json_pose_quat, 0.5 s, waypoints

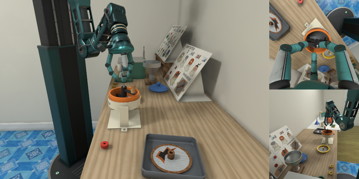R 407 -76 213, 1 0 -100, -82 58 -1, 36, tips 0 -29 152, 22 13 152, -22 13 152. Base. Camera 845 -573 412, -56 74 -36, 80 60 0
{"arm": {"position": [0.407, -0.076, 0.213], "rotation": [0.003, -0.460, 0.888, -0.002], "gripper": 0.036, "thumb": [0.000, -0.029, 0.152], "index": [0.022, 0.013, 0.152], "middle": [-0.022, 0.013, 0.152]}, "base": [0.000, 0.000, 0.000]}

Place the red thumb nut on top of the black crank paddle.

{"arm": {"position": [0.439, -0.175, 0.187], "rotation": [0.000, -0.358, 0.934, -0.001], "gripper": 0.041, "thumb": [0.000, -0.029, 0.153], "index": [0.025, 0.014, 0.152], "middle": [-0.025, 0.014, 0.152]}}
